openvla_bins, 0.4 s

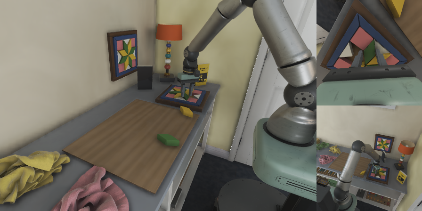R 158 -64 994, -4 89 46, -93 14 -34, 39. Base. Camera 446, 3 -89 -46

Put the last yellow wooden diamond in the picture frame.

124 127 82 129 90 108 90 128 128 128
